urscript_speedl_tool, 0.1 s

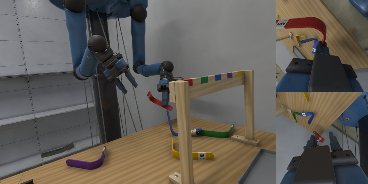R -43 66 720, 50 85 17, -85 44 28, 48. L 125 179 836, -19 85 -50, 37 53 76, 3. Base. Camera 1078, -1 12 99, 100 9 0

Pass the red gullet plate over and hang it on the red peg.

speedl(in_tool([-0.090, -0.031, -0.011, 0.15, -0.12, -0.71]), a=5) # right
rq_move(125) # right
speedl(in_tool([0.045, -0.065, 0.014, 0.34, 0.19, 0.08]), a=5) # left
rq_move(255) # left
set_base([0.000, 0.000, 0.00])
